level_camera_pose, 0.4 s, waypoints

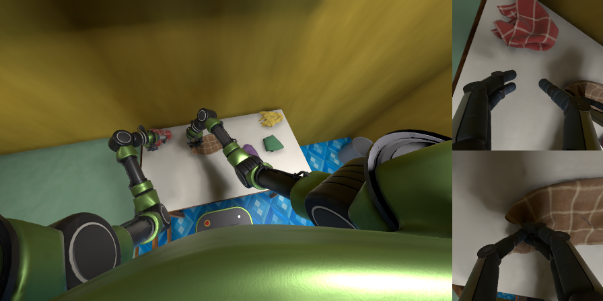R -181 795 448, -10 99 -4, 93 11 34, 0, tips 0 -9 144, 12 2 146, -12 0 145. L -372 737 413, -2 96 29, 84 -14 52, 36, tips 0 27 146, 12 -26 146, -12 -26 147. Base. Head -11 63. Camera 853, 0 89 45, 100 0 0
R455699362490599496593511534000t500500500i500500500m500500500 L407684353498596529584486552036t500500500i500500500m500500500 B500500500 E500500

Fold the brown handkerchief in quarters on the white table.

R462690365475596492591526532000t500523487i500482490m500486492 L407684353498596529584486552037i500499500
